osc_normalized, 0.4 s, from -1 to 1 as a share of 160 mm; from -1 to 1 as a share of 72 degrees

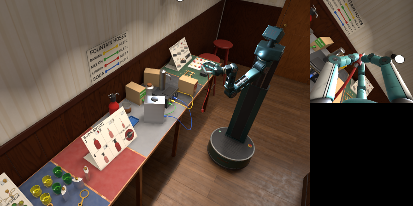R 451 -394 1376, 15 -98 11, -86 -7 50, 11, tips 0 -16 150, 7 4 147, -15 9 150. Base. Camera 2014 188 2286, -64 -43 -64, -58 81 4

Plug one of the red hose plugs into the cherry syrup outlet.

[0.000, 0.000, 0.000, 0.000, 0.000, 0.000, 1.00, 0.000, 0.006, -0.006, -0.006, -0.006, -0.001, 0.003, -0.006, -0.006, -0.295, 0.003, -0.015]
